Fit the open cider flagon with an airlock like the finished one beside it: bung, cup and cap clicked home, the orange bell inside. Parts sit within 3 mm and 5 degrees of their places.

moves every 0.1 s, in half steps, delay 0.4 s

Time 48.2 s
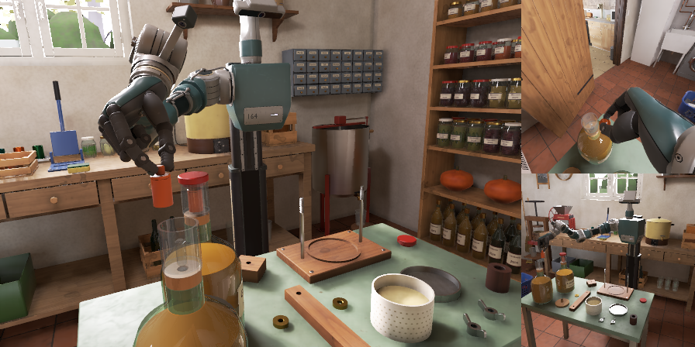C514 R466522354542581460431501428001t515535624i516557625m507545562r490542556l478542551e432518461

R503498502
R504498501
R513498492
R524498483501500498500
R534496475
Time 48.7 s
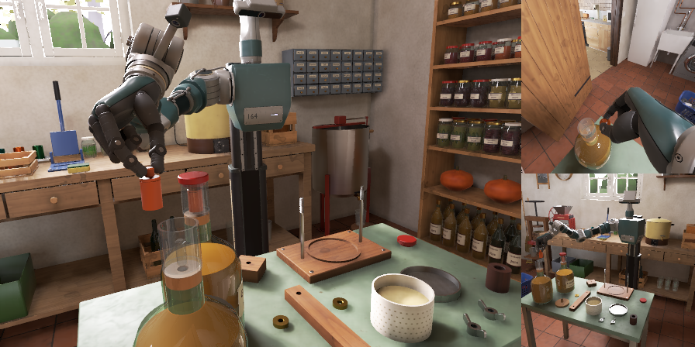C514 R466522353542581459430500429001t515535624i516557625m507545562r490542556l478542551e432518461

R535498473
R530500477
R524500483
R514502490
R509506497
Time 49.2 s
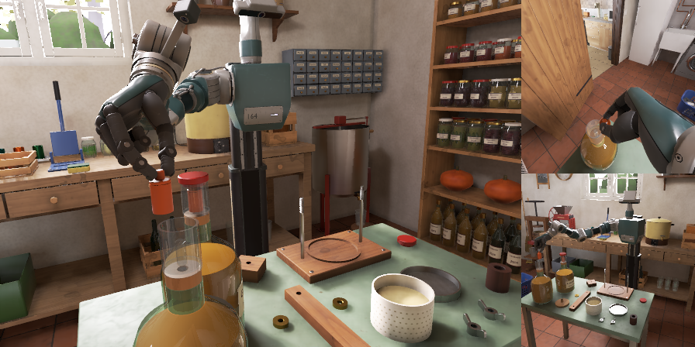C514 R472522347542581460430502429001t515535624i516557625m507545562r490542556l478542551e440514457

R504508501
R503512502
R502522504
R502530504
R501534503501500498500
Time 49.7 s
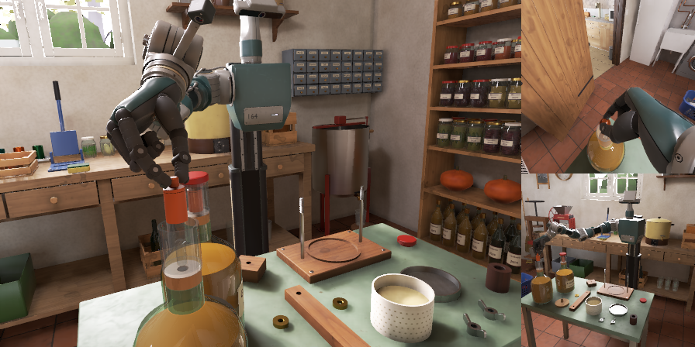C514 R476524344542581460430501429001t515535624i516557625m507545562r490542556l478542551e446512456

R501534503t502511496i501491497
R502536504
R502534504
R501520506
R501510506t501508498i501493498
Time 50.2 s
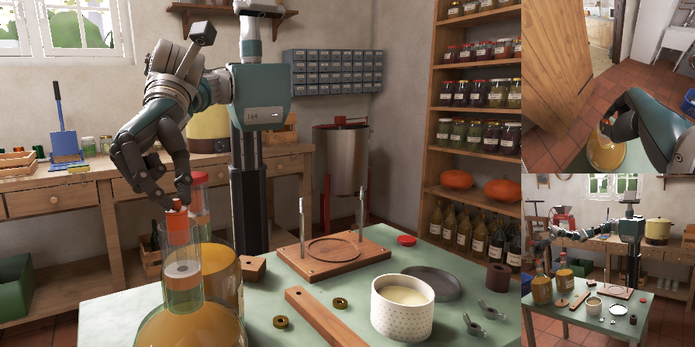C514 R476531343543581460430502429001t516535624i516557625m507545562r490542556l478542551e445516457

Rt500503499i500497499
R502498504t500499500i500501500
R502490504t500499500
R502484504i500501500
R502486504
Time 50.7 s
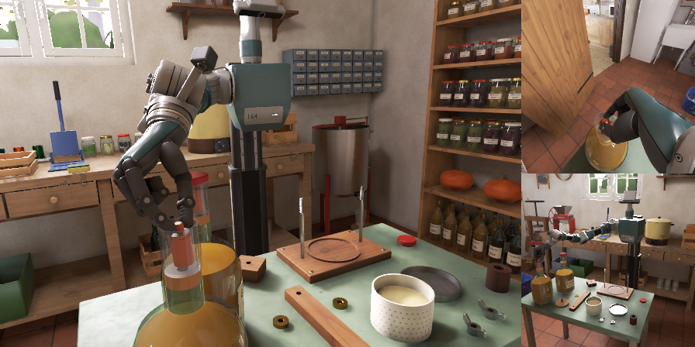C514 R476537344543581460430502429001t516535624i516558625m507545562r490542556l478542551e445519458

hold
hold
R501498503
hold
R502502504e498494499
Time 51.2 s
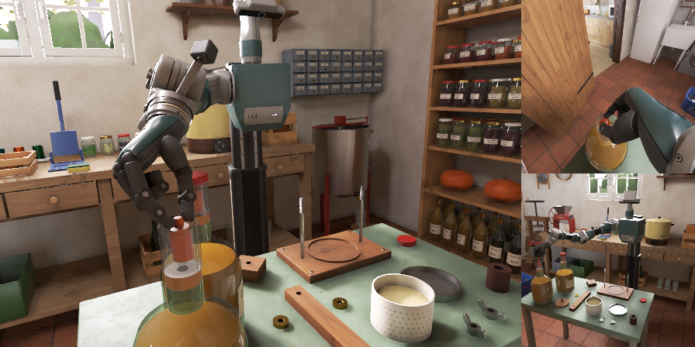C514 R476535344543581460430502429004t516534624i516559625m507545562r490542556l478542551e445518457

R502506504t500498499i499501499
hold
Rt500498500
Rt500499501i500502501m500500502r500498502l500499501
Ri500502501m500499507r500499504l501498505
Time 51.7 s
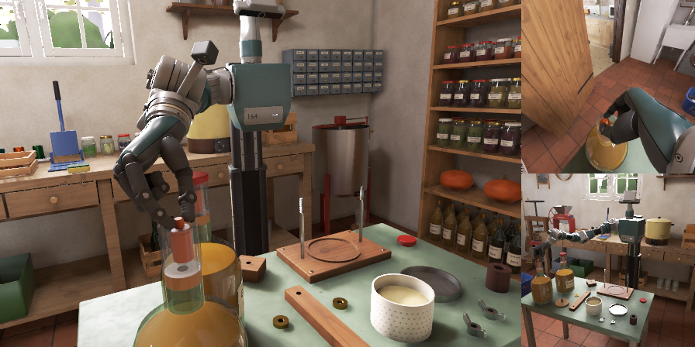C514 R476536343543581460430502429004t516533624i516559625m507545562r490542556l478542551e444518457

R501490506
R501484506i499502500m500499505r500500502
R501486503t499499500i499502500r500500502
Rm500500502r500499503l500500502
Rm500500502r500498503l500499503
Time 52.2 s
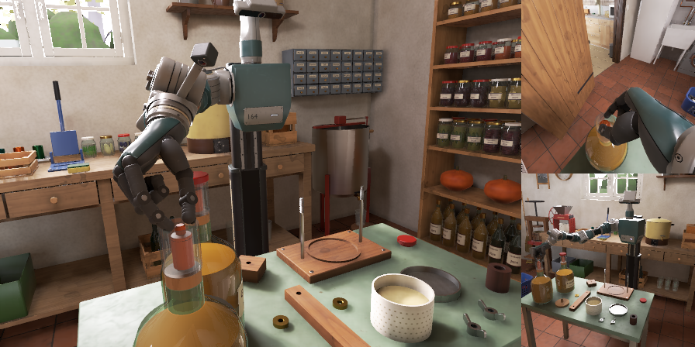C514 R476536344543581460430502429006t516532624i516561625m507544568r490541560l478540555e444518457

Rt500499500m500499503r500499503
Rm500500502
Rm499500502r500500502l501500501
R503496507m499501502r500501502
hold
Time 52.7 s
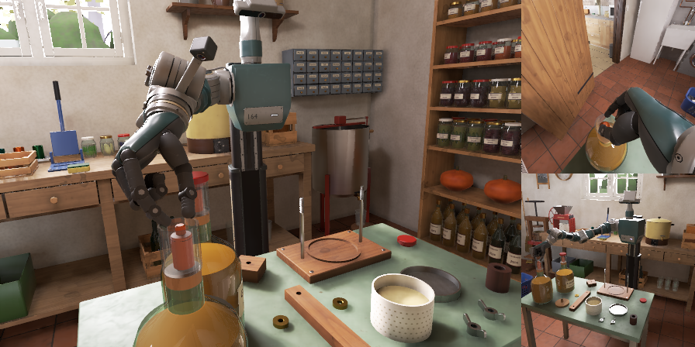C514 R476534343543581460430502429008t515531624i515563625m507543572r490540564l478539559e444517457

Rm500500501
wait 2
R504484505t500494500i500506500
R506474509t500488500i500512500
R521474522500498500500t500483500i500516500
R540484537500494500500t500482500i500518500
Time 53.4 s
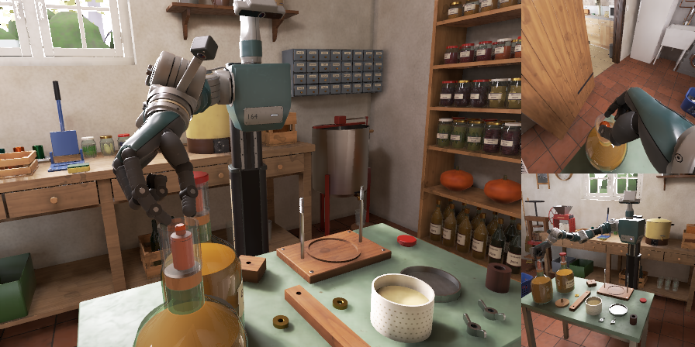C514 R476534344543581460430502429008t515530624i515563625m506543574r490541566l479539559e444517457

R562496555499492502500
R577506567499492502500
R587512571500490500500
R590514571501490498500e509528508
R591518569500490500500e514526507
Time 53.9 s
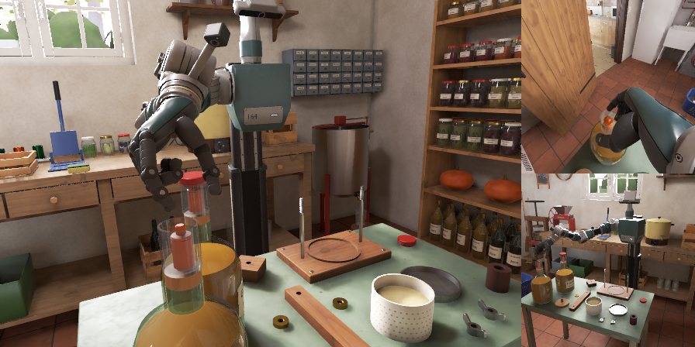C514 R483529351544581461432502427039t515510624i515585626m506543574r490541566l479539559e443519458

R589520568502490501500e520524506
R587522567502490501500e525524505
R587520567500490500500e530524506
R587522567500490500500e534524506
R587524567500492500500e539524507
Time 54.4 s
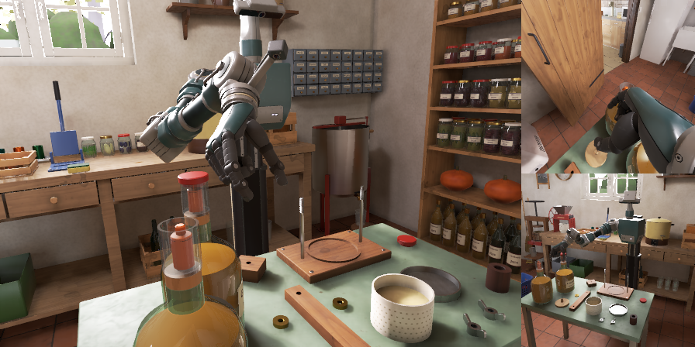C514 R507534369547581465439501421043t515507624i515586625m506543574r490541566l479539559e445528461

R587526567500492500500e542522507
R587526567500492500500e543522508
R587526567500492500500e545520509
R586528566500490500500
R585528568500490500500
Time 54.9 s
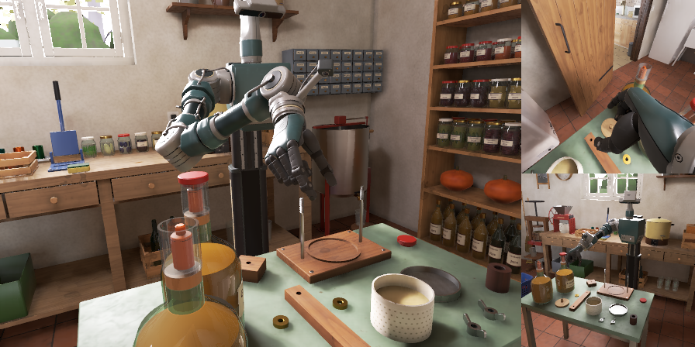C514 R530540386549581469445501417043t515507624i515586625m506543574r490541566l479539559e455534463

R585530568500492500500
R584530569498492499500e551516518
R582534568500492500500e548514518
R581534570500492500500e551514521
R581536570500492500500e554516524
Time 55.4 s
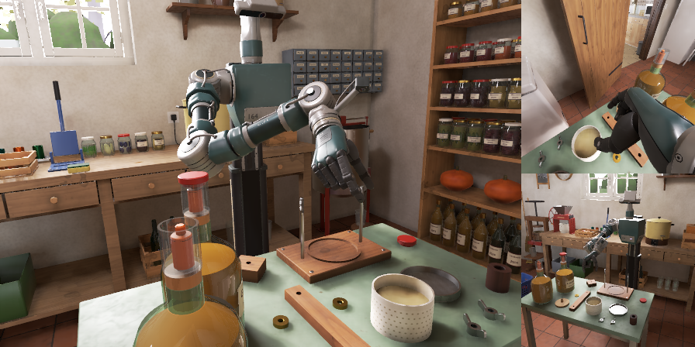C514 R553548404551581473452501412043t515507624i515586625m506543574r490541566l479539559e468540466

R579536573498492499500e551514525
R576538574498492499500e544496510
R573538574498492499500e538476497
R571540573500492500500e541464494
R567544575500492500500e544460496
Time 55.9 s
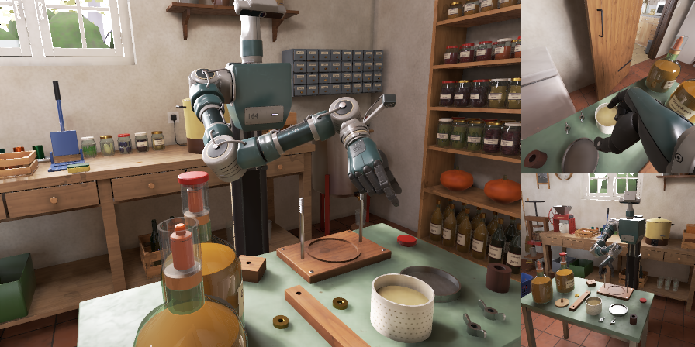C514 R575558422554581476458501409043t515507624i515586625m506543574r490541566l479539559e481544472

R563546577500492500500e548462501
R557550580501490498500e547480513
R550552583501490498500e543508529
R541554586500492500500e539524539
R532558587498492499500e532532541
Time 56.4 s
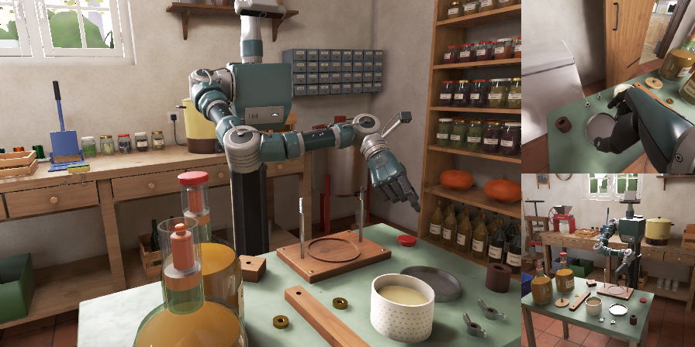C514 R594569442556580479465500406043t515507624i515586625m506543574r490541566l479539559e493536472

R518564587499492497500e516548547
R502566586499492497500e498564552
R483564578498494499500e479574551
R470560565498494499500e467572548
R471550543e467558538
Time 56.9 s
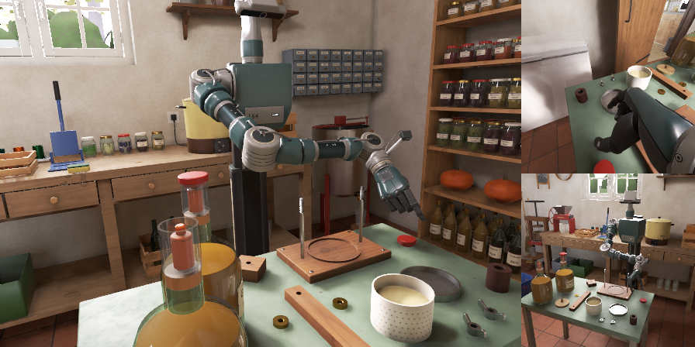C514 R604585464558580483472500404043t515507624i515586625m506543574r490541566l479539559e502543482

R478536526501498498500e476534525
R489522512e488516511
R497512505
hold
hold
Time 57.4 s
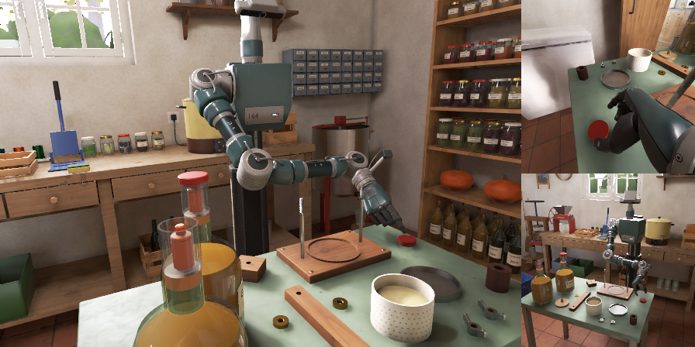C514 R599599479560579485476500403043t515507624i515586625m506543574r490541566l479539559e495558493

R500500500
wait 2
R499498502
R501500503t500502500
R507506500t500501500i500499500
R516514499498500499500
R521522497
R519526496i500499500
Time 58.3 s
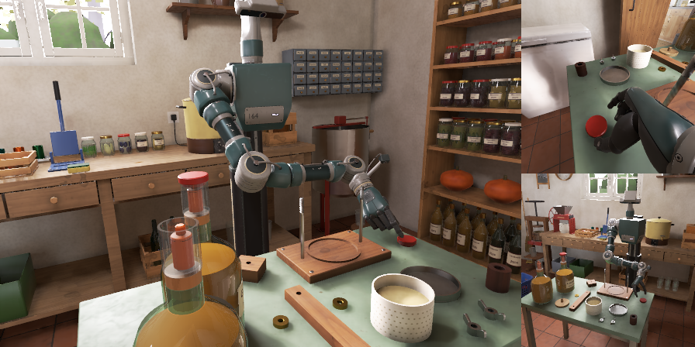C514 R598601479560579485476500403043t515507624i515586625m506543574r490541566l479539559e495559493

R516526499
R510524500t500503500i500497500
R506516502t500506500i500495500
R502510501i500495500
Rt500504500i500495500
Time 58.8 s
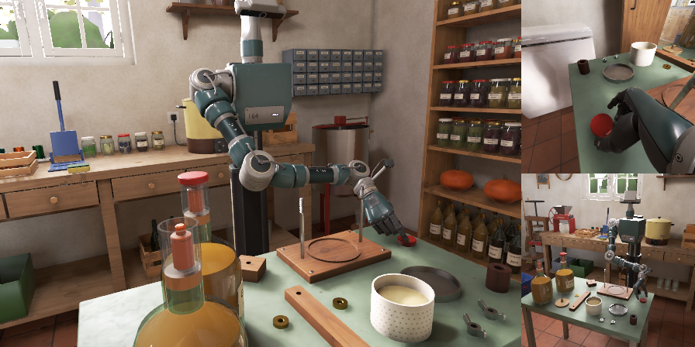C514 R603606478560579485476499403041t515508624i515585625m506543574r490541566l479539559e499559497

Rt500503500i500495500
Rt500503500i500495500
Rt500502500i500498500
Rt501509499i501491499m500500498r500500498l500500499
Rt501517498i501484497m500500497r500500497l500500497
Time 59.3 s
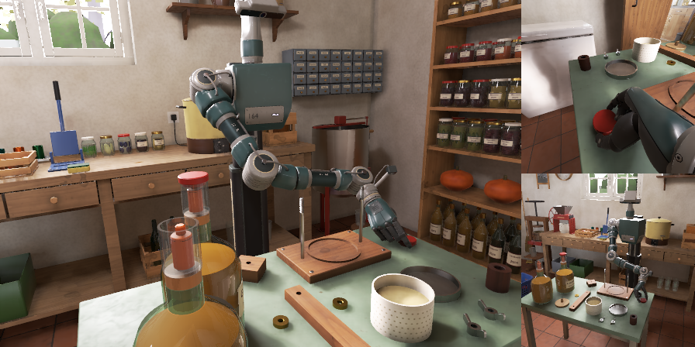C514 R604610478560579485476499403032t515514624i515578626m506543574r490541566l479539559e500559499

Rt501519497i502482496m500500497
Rt501520497i502481496m500500497r500500497l501500497
Rm500500497r500500497
Rm500500497l501501498
R498500499m500500497r500500497l500500498
R497500498
Rt501520496m500500497r500501497l500500498
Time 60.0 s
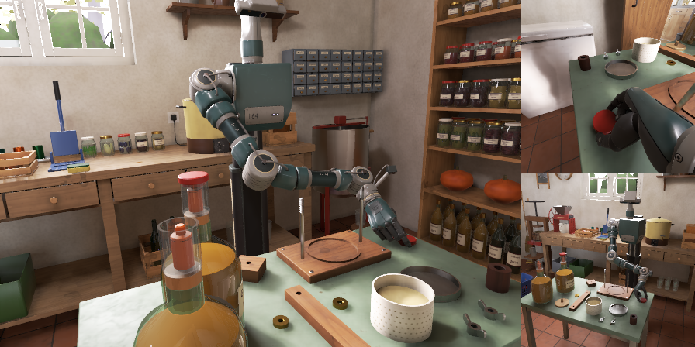C514 R604610478560579485476499403030t515515624i515576625m506544569r490540562l479539555e500559499

hold
Rm500500497r500501498l500501498
hold
R499494502
R499486502m500501499r500501499l500501499
R499476497
R501466491500502500500
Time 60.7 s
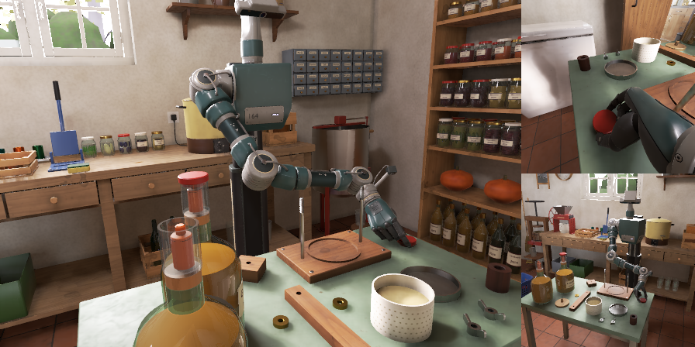C514 R604610478560579485476499403029t515516624i515576625m506544564r490541557l478540552e500559498

R503454478500504500500r499501499
R504440462500508500500
R500428444500510500500
R492424434502512501500e504458455
R481426429502512501500e498446438
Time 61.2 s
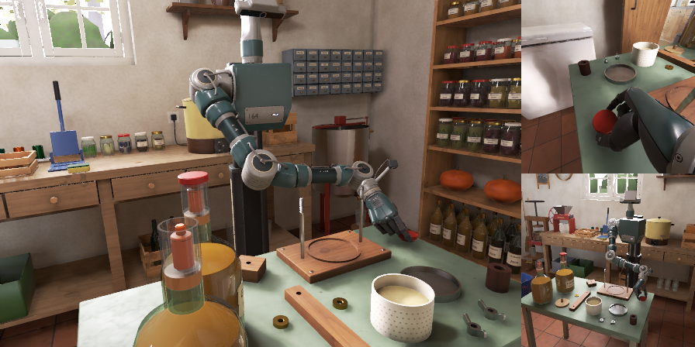C514 R604603475560579484475500403030t515516624i515576625m506545563r490542556l478541551e500558496

R472426428500514500500e490440433
R463430426499514502500e483438433
R455434428499512502500e475440437
R448438431500512500500e466442440
R443442432500512500500e460446446
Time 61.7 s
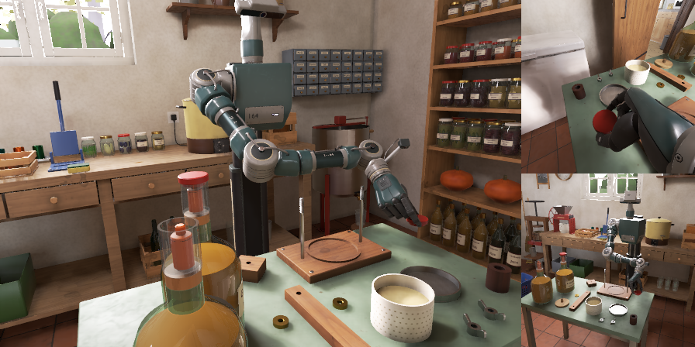C514 R600582455557579478463500407030t515516624i515576625m506545563r489543556l478541551e500546483

R440446432502512501500
R434448433502512501500
R430450435500510500500
R426452438499510502500
R425456439499510502500
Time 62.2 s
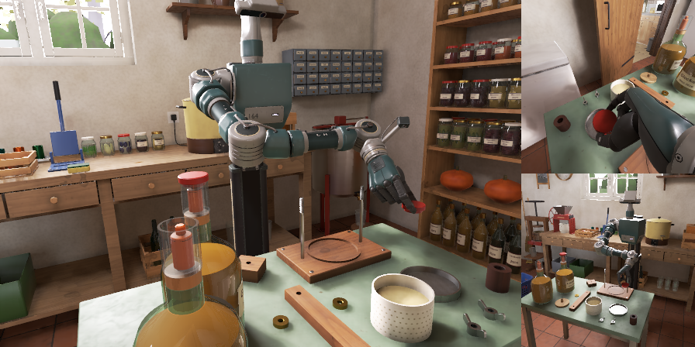C514 R585566436554580472453500412030t515516624i515576625m506545563r489543556l478541551e490532468

R424460441500508500500
R421462441500508500500e434480479
R419462442500508500500e435478482
R419464442500508500500e434480486
R419466445500508500500e435482489
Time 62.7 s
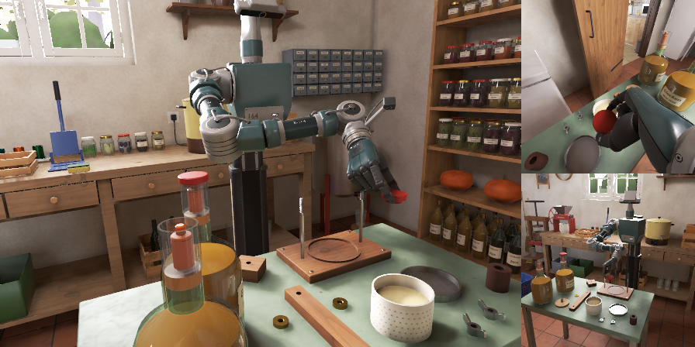C514 R565554419551580468446500416030t515516624i515576625m506545563r489543556l478542551e474528461

R416468445498508499500e435482492
R416470445499506502500e435484496
R415472447499506502500e437484500
R415472447500506500500e437484503
R412474447498506499500e438486506
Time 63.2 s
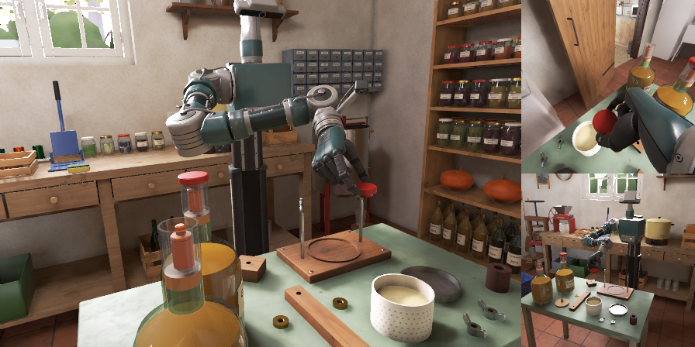C514 R542545403549579464440501420030t515516624i515576625m506545563r489543556l478541551e456523458

R412476447500506500500e438486509
R412478447500504500500e443484509
R412478447500504500500e446484512
R411480446498504499500e450486512
R412482447498504499500e455486513
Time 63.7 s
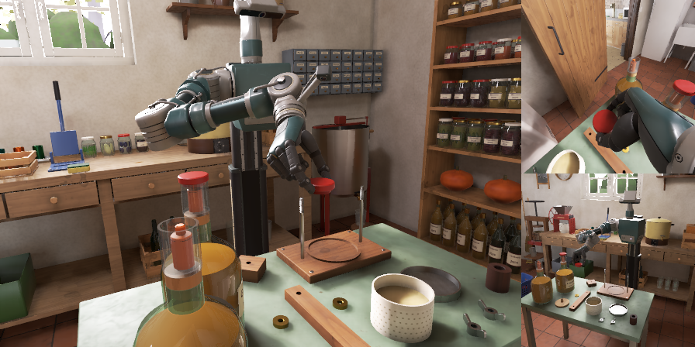C514 R519538388547579461436501423030t515516624i515576625m506545563r489543556l478541551e439519459

R412484447e460488512
R411482446500504500500e466486511
R411486446e472488510
R411488446e474486509
R415490447497502501500
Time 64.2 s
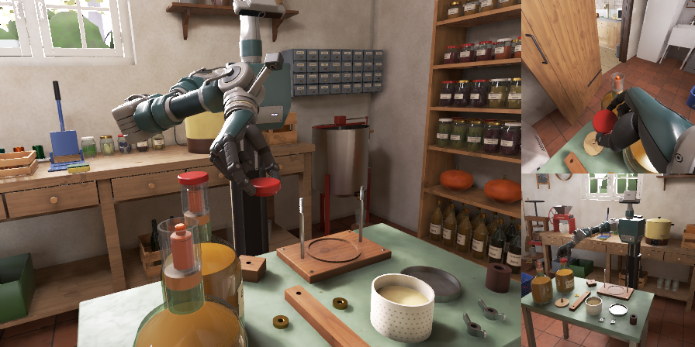C514 R497534374547579460434501425030t515516624i515576625m506545563r489543556l478541551e426515462

R421490449
R434494455
R448494462
R469496474
R487498487
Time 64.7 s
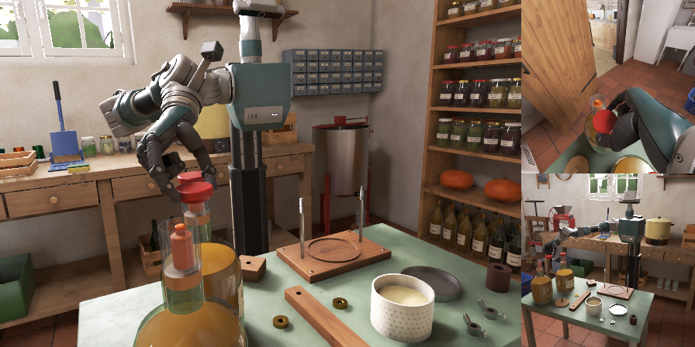C514 R473532359546579459433500426030t515516624i515576625m506545563r489543556l478541551e420512464

R498498496
hold
R501498503
hold
hold
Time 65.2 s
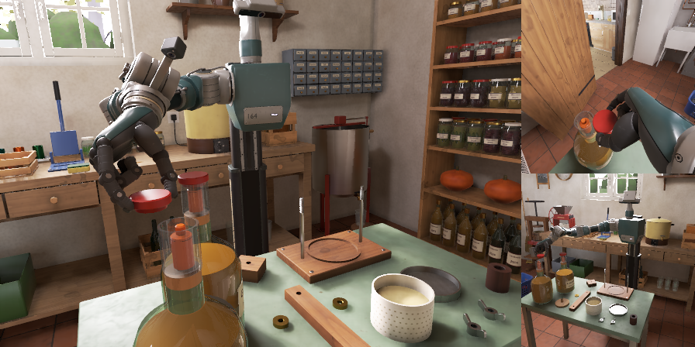C514 R465531352546579459433500426030t515516624i515576625m506545563r489543556l478541551e421511464

hold
hold
R504498505
R505498506
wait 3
R513496492
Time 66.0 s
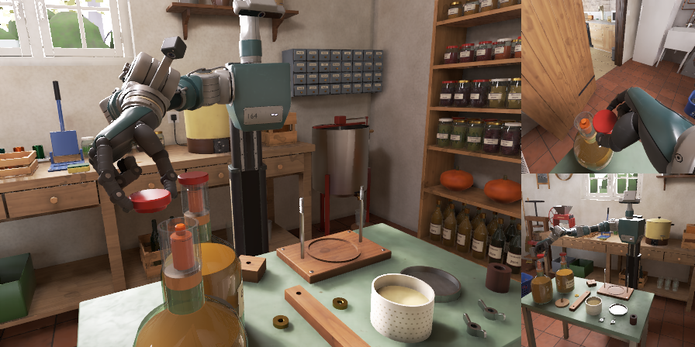C514 R465531352546579458433500426030t515516624i515576625m506545563r489543556l478541551e421511464

R525494481
R537496474498500499500
R538498473
R532500478
R524500483
R517502490
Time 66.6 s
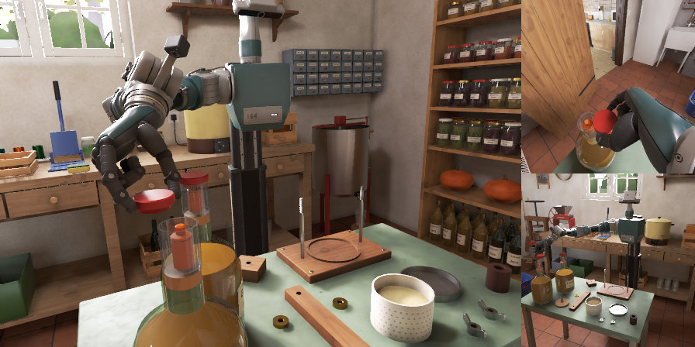C514 R469531349546579459433500426030t515516624i515576625m506545563r489543556l478542551e427510461

R509506497
R504510501
R502510501
R502510504
R502508504
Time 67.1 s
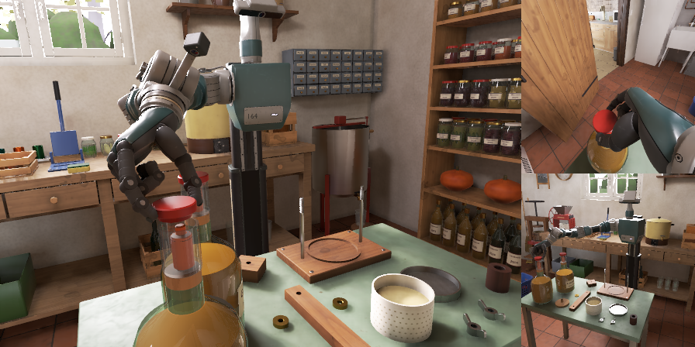C514 R475532344546578458433500426030t515516624i515576625m506545563r489543556l478541551e435509458

R502506504
R502504504
R501504503
R501502503
hold
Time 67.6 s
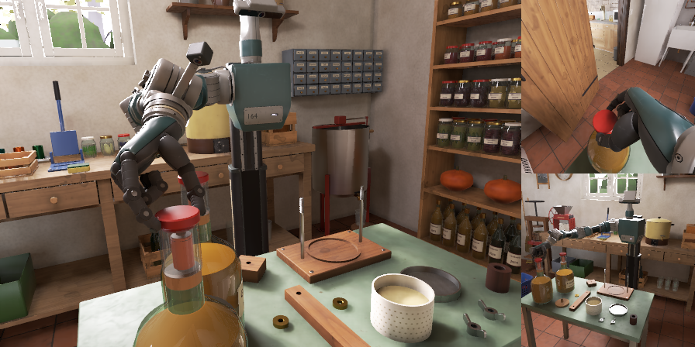C514 R476534343546578458433500426030t515515624i515576625m506545563r489543556l478541551e435511458

hold
Rt500510499i501491499
Rt499500500i500500501
Rt500499500i500501500
Rt500499500i500501500
Rt500498500i500502500
Rt500498500i500503500
Rt500496500i500505500m500499504r500500503l500499503
Rt500498500m500500506r500499504
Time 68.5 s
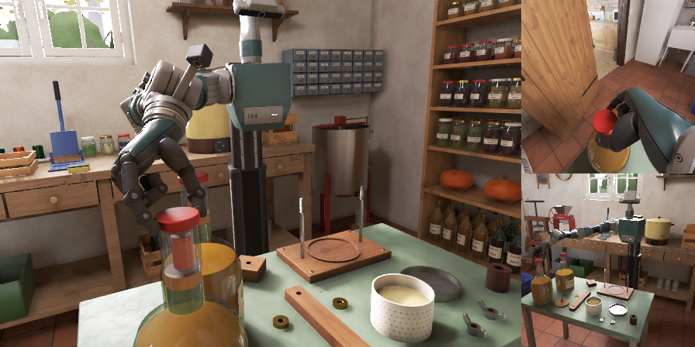C514 R476535343546578458433500426033t516513624i515578625m506545563r489543556l478541551e436511458

Rm500500506r500498507l501498506
Rm500500506
R502492504m500499505r500501503l500500503e502488497
R502482504m500500504r500500502l500500502e502484497
R501474503m500500502r500500502
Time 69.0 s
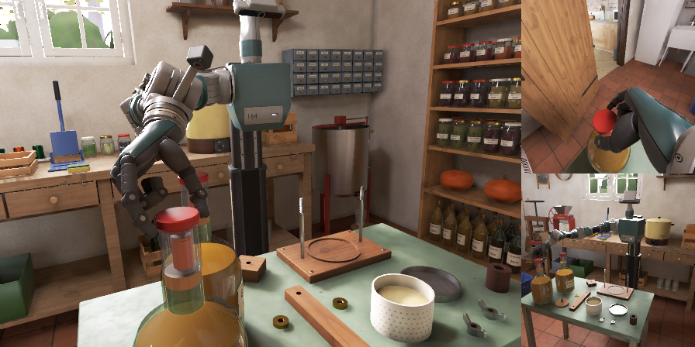C514 R476535343546578458433500426039t515510624i515583626m506544568r490541560l478540554e435511458

R501470503r500499502
R502476501t500505500i500495500r500499502l501500501
R503486502l501500501
R502492504
Rt500504500i500495500
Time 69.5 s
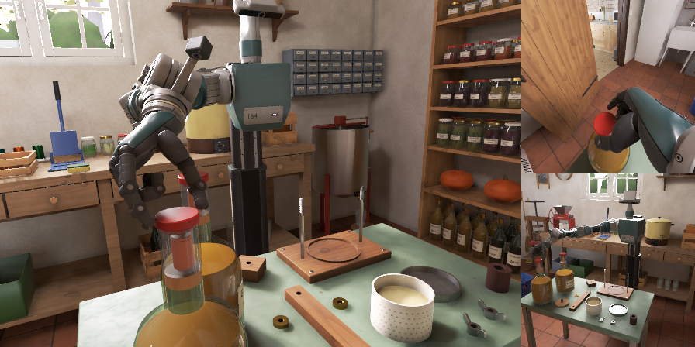C514 R475531343546578458432500426038t515510624i515583626m506544574r490541565l478539558e435508458

R502494504i499495500
R502494504t500503500i500495500
Rt500504500i500495500
Ri500494500
Rt500504500i500495500
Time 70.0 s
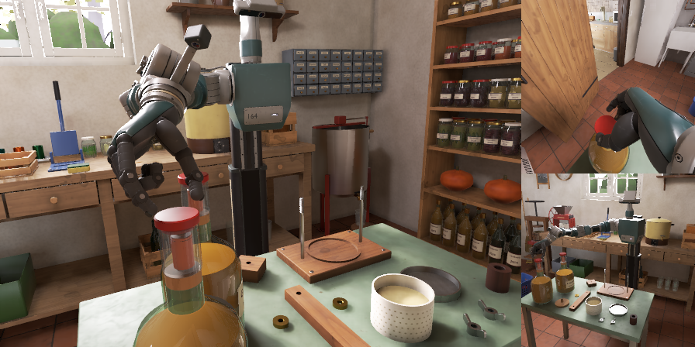C514 R475529343546578458433500426028t515516624i515575626m506544574r490540566l479539559e436507457

R502502504t500504500i500494500
Rt500504500i500494500
R502502504t499504500i500494500
R501502503t499504500i500494500
Rt499504500i500494500
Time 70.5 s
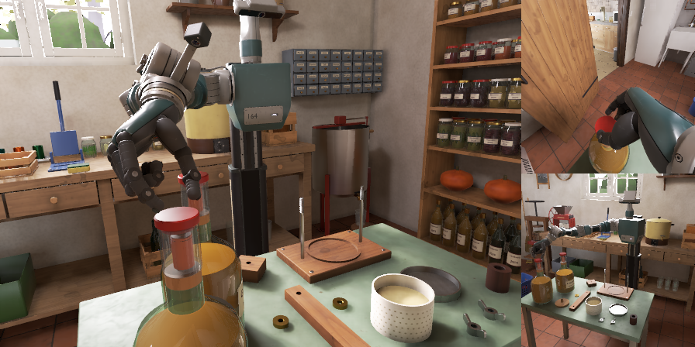C514 R476529343546578458433500426020t516522624i515568626m506543574r490540566l479539559e436507457

R502502504t500505500i501494500
Rt500505500i501494500
R501506506t500505500i501494500
R499516504t500505500i500494499
R499524504t500505500i500495499
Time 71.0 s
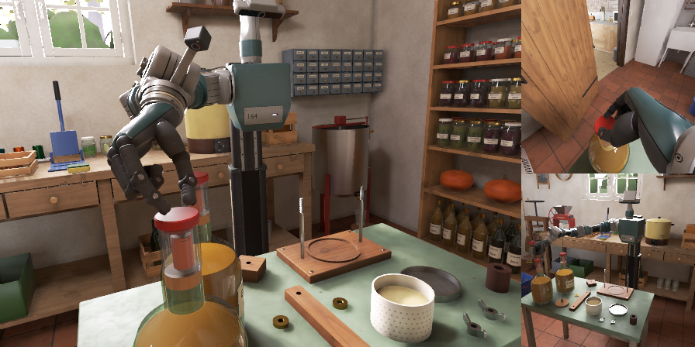C514 R476530343546578458433500426009t515527624i516559626m506544574r490540566l479539559e436507458

R498534503t499505500
R496540502t498506500
R497546501t497506500
R497548501t496507499
Rt496507499
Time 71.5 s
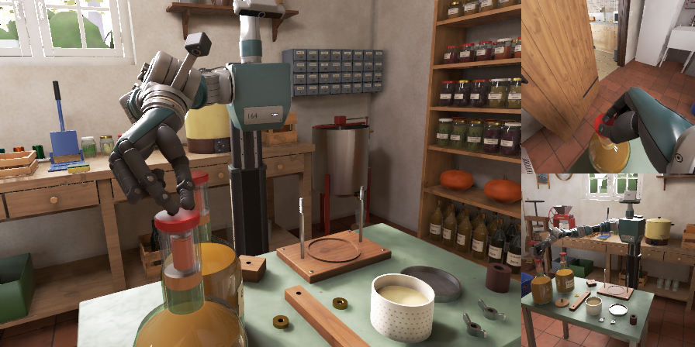C514 R476531344547577457433500426000t518533625i517552626m506544574r490540566l479539559e435509458

Rt497513495i502490496m500500499r500500499l500500499
Rt498524490i504478490m500500497r500500497l500500497
Rt499532484i505470483l501500497
R503536502508500503500m500500497r500500497
R503520502t499530485m500500497r500500497l501501498
